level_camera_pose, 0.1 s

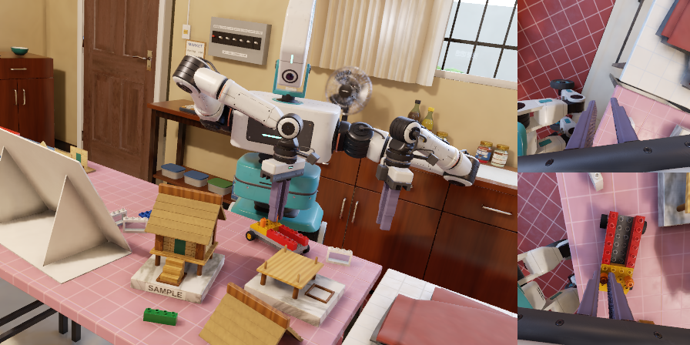R 113 499 1153, -1 100 1, -70 0 -71, 14. L 402 462 1110, 0 100 0, 2 0 -100, 27. Base. Camera 1371, 4 31 95, 99 -13 0
R528625538499600501430500429014 L601616527500600500502500400027 B500500500

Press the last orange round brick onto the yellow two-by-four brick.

R528626538500600501430500429000
